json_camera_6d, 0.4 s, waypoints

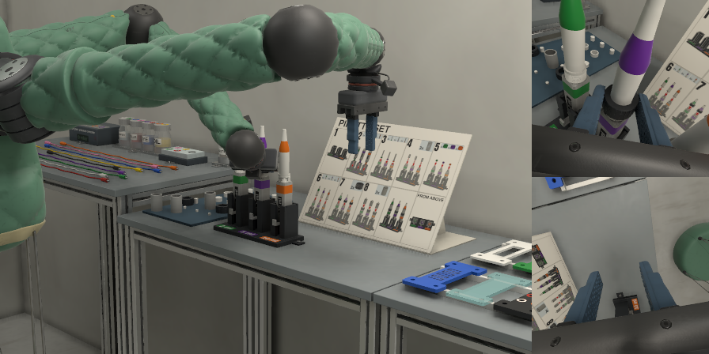R 203 -65 1862, 0 98 21, -71 14 -69, 46. L -10 -24 2168, 17 18 97, 98 4 -18, 37. Camera 591, 0 -98 -20
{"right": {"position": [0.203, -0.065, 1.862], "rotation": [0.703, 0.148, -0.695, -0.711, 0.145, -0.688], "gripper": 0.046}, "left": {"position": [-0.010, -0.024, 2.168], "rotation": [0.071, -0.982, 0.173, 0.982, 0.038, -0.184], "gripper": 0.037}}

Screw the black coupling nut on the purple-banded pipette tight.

{"right": {"position": [0.202, -0.065, 1.861], "rotation": [0.703, 0.149, -0.695, -0.711, 0.146, -0.688], "gripper": 0.046}, "left": {"position": [-0.012, -0.025, 2.170], "rotation": [0.264, -0.962, 0.068, 0.710, 0.146, -0.689], "gripper": 0.031}}
